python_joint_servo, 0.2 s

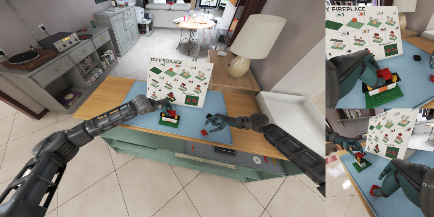R joints 73 51 -87 75 136 -49 -18, 596 -184 55, -36 59 -73, 85 52 0, 19, tips 15 23 125, 15 71 126, 6 44 74, -10 40 66. L joints 61 38 -65 93 56 -50 60, 636 57 81, -1 -52 -85, -100 6 -2, 13, tips 15 -29 124, 15 -69 125, 6 -45 63, -10 -43 56. Torso joints 339. Base. Camera 234 16 617, 61 13 -78, 21 -98 0
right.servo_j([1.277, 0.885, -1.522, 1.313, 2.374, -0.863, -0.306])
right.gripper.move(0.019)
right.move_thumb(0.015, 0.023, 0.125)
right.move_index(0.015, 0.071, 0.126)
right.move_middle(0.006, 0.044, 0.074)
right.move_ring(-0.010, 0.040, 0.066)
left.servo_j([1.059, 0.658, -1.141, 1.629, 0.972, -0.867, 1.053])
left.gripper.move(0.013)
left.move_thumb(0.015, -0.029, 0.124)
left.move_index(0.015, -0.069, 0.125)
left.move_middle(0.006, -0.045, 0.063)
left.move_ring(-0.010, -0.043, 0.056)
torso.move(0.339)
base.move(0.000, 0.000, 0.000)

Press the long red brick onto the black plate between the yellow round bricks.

right.move_middle(0.006, 0.044, 0.073)
left.servo_j([1.046, 0.676, -1.139, 1.668, 0.957, -0.873, 1.075])
left.gripper.move(0.000)
left.move_thumb(0.018, -0.059, 0.112)
left.move_index(0.020, -0.039, 0.113)
left.move_middle(0.006, -0.044, 0.063)
